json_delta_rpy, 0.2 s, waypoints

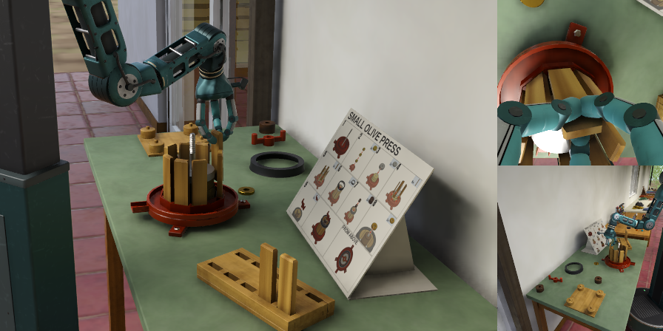R 450 -115 182, -12 -24 -96, -79 -57 24, 4, tips 0 -6 148, 6 3 150, -16 9 153. Base. Camera -956 -986 723, 82 46 -35, 50 -87 3

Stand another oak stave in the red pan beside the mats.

{"arm": {"position": {"x": -4.5, "y": 2.0, "z": -10.0}, "rotation": {"roll": 0.0, "pitch": 2.5, "yaw": 0.0}, "grip": 0.21, "thumb": {"thumb_x": 0.0, "thumb_y": 21.4, "thumb_z": -15.6}, "index": {"index_x": -31.5, "index_y": -18.2, "index_z": -31.1}, "middle": {"middle_x": 39.3, "middle_y": -23.2, "middle_z": -32.9}}, "base": {"forward": 0.1, "left": 0.0, "turn_left": 0.0}}
